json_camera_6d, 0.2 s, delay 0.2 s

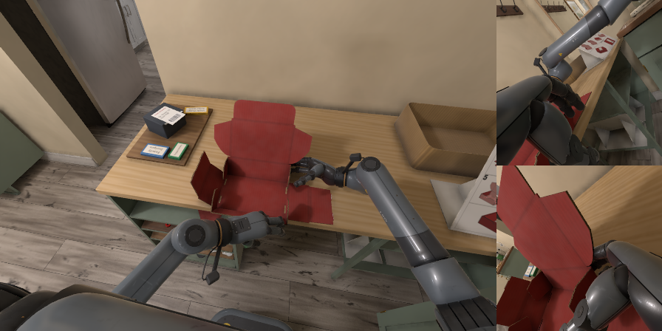R 139 23 682, -97 24 -3, -15 -50 85, 96, tips 17 -14 121, 29 107 122, 6 108 124, -18 108 121. L 55 197 582, 46 43 77, -83 53 20, 58, tips 17 -9 123, 27 -84 125, 6 -84 124, -13 -40 67. Base. Head 12 50. Camera 1409, 0 -64 -77
{"right": {"position": [0.139, 0.023, 0.682], "rotation": [-0.195, -0.830, -0.522, -0.148, -0.501, 0.852], "gripper": 0.096, "thumb": [0.017, -0.014, 0.121], "index": [0.029, 0.107, 0.122], "middle": [0.006, 0.108, 0.124], "ring": [-0.018, 0.108, 0.121]}, "left": {"position": [0.055, 0.197, 0.582], "rotation": [0.322, 0.731, -0.602, -0.826, 0.527, 0.199], "gripper": 0.058, "thumb": [0.017, -0.009, 0.123], "index": [0.027, -0.084, 0.125], "middle": [0.006, -0.084, 0.124], "ring": [-0.013, -0.040, 0.067]}, "base": [0.000, 0.000, 0.000], "head": [0.207, 0.873]}

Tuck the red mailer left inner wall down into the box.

{"right": {"position": [0.126, 0.043, 0.661], "rotation": [-0.148, -0.863, -0.484, -0.008, -0.488, 0.873], "gripper": 0.096, "thumb": [0.017, -0.021, 0.117], "index": [0.030, 0.115, 0.118], "middle": [0.006, 0.117, 0.118], "ring": [-0.019, 0.114, 0.117]}, "left": {"position": [0.063, 0.173, 0.597], "rotation": [0.330, 0.729, -0.599, -0.824, 0.533, 0.194], "gripper": 0.059, "thumb": [0.017, -0.009, 0.123], "index": [0.027, -0.084, 0.125], "middle": [0.006, -0.084, 0.124], "ring": [-0.013, -0.040, 0.067]}, "base": [0.000, 0.000, 0.000], "head": [0.206, 0.873]}
